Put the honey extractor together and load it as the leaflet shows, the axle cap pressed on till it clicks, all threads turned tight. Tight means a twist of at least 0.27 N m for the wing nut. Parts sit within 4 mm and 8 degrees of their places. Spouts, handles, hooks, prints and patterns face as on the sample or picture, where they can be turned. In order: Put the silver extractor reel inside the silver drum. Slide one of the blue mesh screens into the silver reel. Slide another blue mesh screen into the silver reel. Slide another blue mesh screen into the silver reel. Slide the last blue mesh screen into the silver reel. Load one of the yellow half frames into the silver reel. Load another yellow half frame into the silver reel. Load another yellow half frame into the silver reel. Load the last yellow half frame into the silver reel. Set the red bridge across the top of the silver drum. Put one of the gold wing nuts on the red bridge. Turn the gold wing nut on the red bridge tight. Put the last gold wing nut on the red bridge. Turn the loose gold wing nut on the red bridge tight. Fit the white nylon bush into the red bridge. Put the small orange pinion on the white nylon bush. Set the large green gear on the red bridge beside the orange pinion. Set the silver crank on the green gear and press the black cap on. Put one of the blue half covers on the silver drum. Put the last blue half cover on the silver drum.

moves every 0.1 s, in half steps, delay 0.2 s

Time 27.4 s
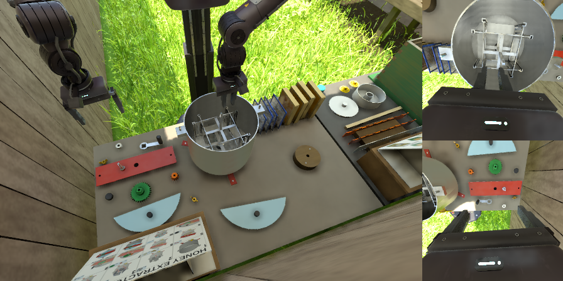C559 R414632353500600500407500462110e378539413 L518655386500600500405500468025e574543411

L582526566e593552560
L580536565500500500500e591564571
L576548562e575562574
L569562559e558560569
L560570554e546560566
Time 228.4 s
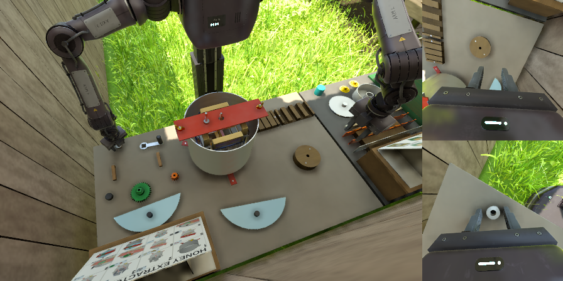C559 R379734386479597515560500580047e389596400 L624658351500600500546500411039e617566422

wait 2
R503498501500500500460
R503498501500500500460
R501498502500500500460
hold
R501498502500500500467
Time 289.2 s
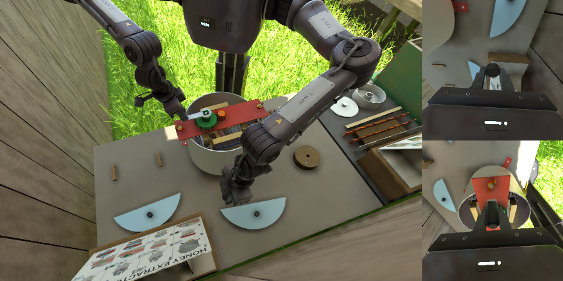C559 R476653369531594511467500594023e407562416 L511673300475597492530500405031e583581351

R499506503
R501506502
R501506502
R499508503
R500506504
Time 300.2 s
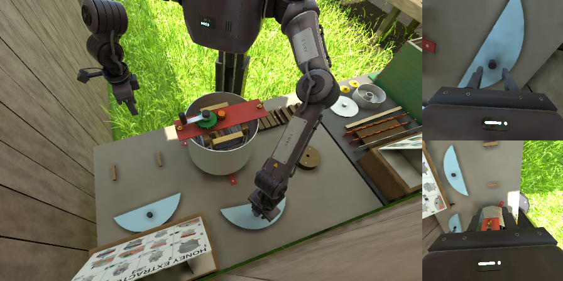C559 R435636364500600500469500595041e404546430 L546721299500600500565500424043e572603352

L500496504
hold
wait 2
L501514502
L501530502
L500538504
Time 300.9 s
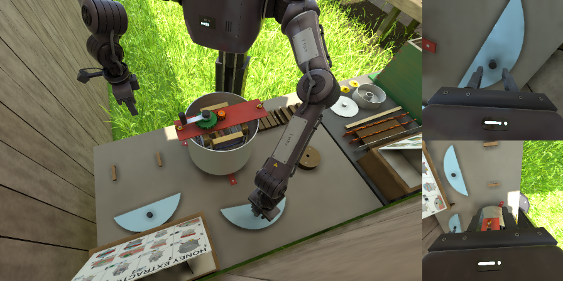C559 R435636364500600500469500595041e404546429 L546721299500600500565500424043e572603352

L500536504
L500530504
L501522504
L500510504
hold
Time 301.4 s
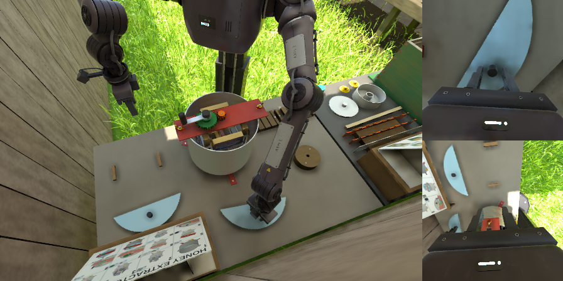C559 R435636364500600500469500595041e404546429 L546732299500600500565500424043e565612355

hold
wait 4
L502496506
hold
hold
hold
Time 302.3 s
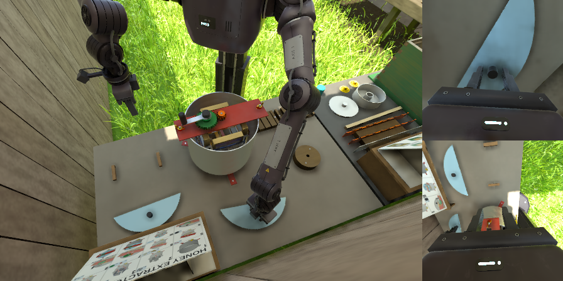C559 R435636364500600500469500595041e404546429 L546732299500600500565500424043e564613355

L501498504500500500460
L501498504500500500460
L500496504500500500460
L500496504
hold
L501496504500500500471
hold
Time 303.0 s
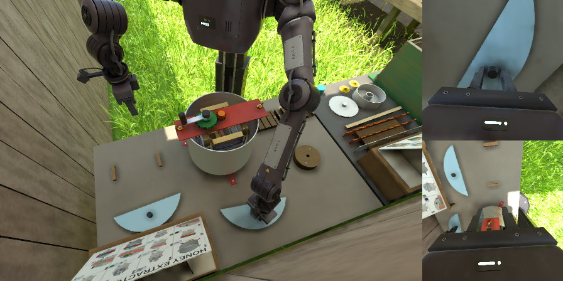C559 R435636364500600500469500595041e404546429 L546732299500600500565500424029e564613355

hold
hold
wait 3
L500470506
L499440507500498500500
L499414509500496500500
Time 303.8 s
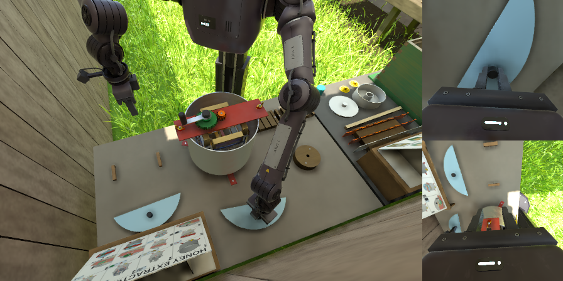C559 R435636364500600500469500595041e404546429 L546732299500600500565500424021e564614356

R501498504498500501500 L497400514
L493392520500498500500
L489392526500496500500
L485396532500496500500e537440500
L481400540502496499500
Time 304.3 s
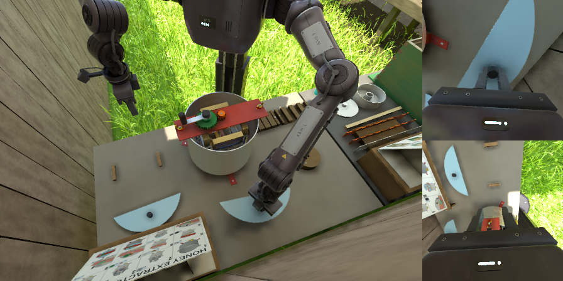C559 R436635364500600500469500595041e404546430 L545707302500600499567500425021e581596352

L476404548502496499500
L472408554502496499500
L471414561502494499500
L467420567e514468507
L462428573500496500500e507460506
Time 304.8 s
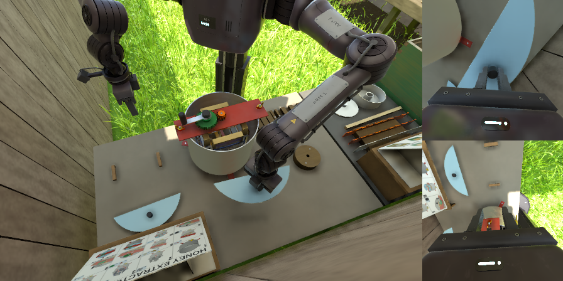C559 R435636364500600500469500595041e404546430 L539680314500600500570500428021e593582355

L460436578500496500500e497458503
L457442586502496499500e487452501
L456448589502496499500e476448499
L454458589502496499500e473452498
L454468589e467470494
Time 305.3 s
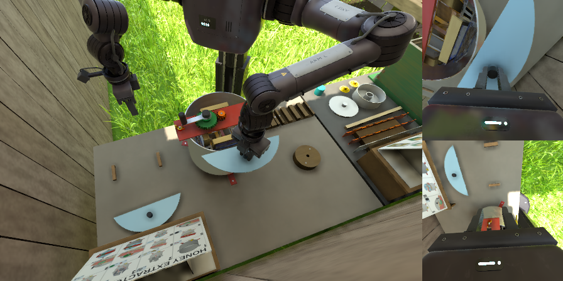C559 R435635364500600500469500595041e404546430 L528662335500600500573499431021e595570357

L460482578500498500500e468486491
L469496562500496500500e468496489
L479514539
L489526522
L497526510
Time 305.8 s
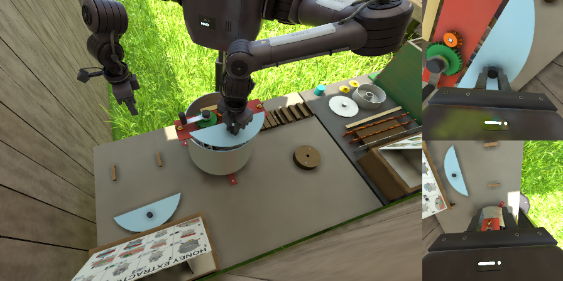C559 R435636364500600500469500595041e404546430 L518657356501600499575499434021e587563356

L501518504
L501508504501500502500
hold
L501498502
hold
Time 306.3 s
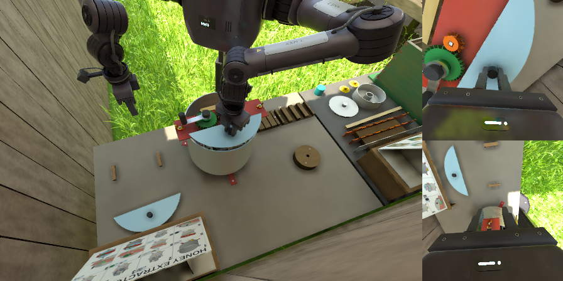C559 R435636364500600500469500595041e404546430 L517663357500600500575500434021e585566354

hold
hold
L500498500
L500500500
hold
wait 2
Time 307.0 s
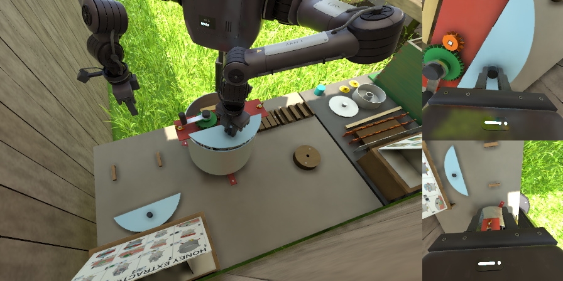C559 R435636364500600500469500595041e404546430 L517663357500600500575500434021e585566354

L501500502
L501504504
L501508504498500501500
L501508504
L501508504
L501508502
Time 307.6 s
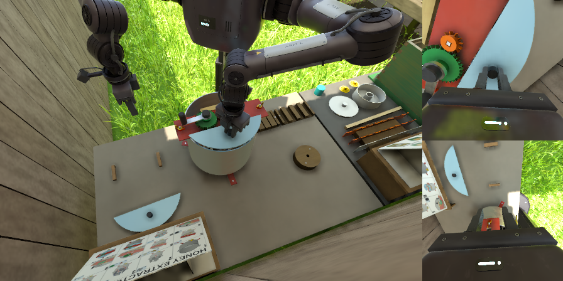C559 R435636364500600500469500595041e404546430 L517665357500600499575500434021e585567354

L501508502
L501510502
L501510502
L501508502
L501508502
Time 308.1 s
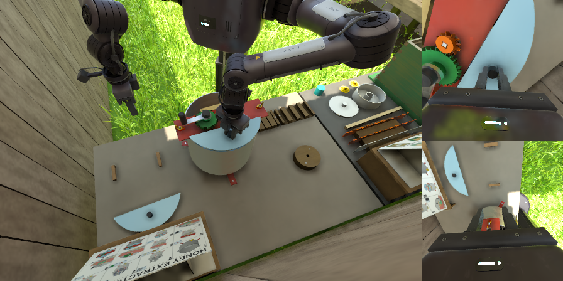C559 R435636364500600500469500595041e404546430 L517668357500600499575500434021e585569354

L501508502
L500508504
L500508504
L501506502
hold
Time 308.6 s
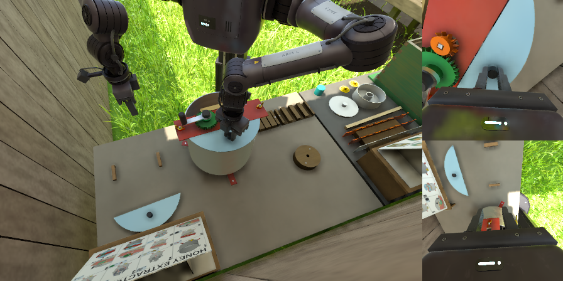C559 R435636364500600500469500595041e404546430 L517670357500600499575500434021e584570353

hold
L501500502500500500522
hold
hold
hold
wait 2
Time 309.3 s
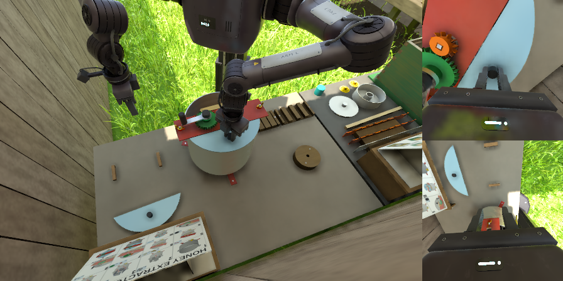C559 R435636364500600499469500595041e404546430 L517671357500600500575500434025e584571353

hold
hold
L501476502e497482503
L503454501
L507448495
L512450487
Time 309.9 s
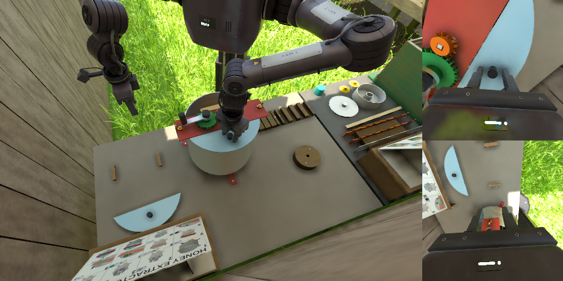C559 R435636364500600500469500595041e404546430 L517671357500600500575500434043e584569353

L525452466
L541458447
L552468432
L559482422e535494518
L561496420
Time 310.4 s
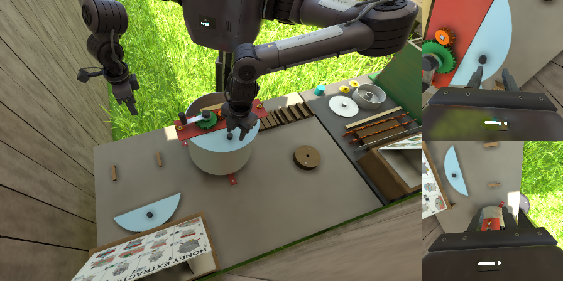C559 R435636364500600499469500595041e404546430 L523656349500600500575500434043e593564358

L559506421
L555514428
L546518438
L534514456
L521508472
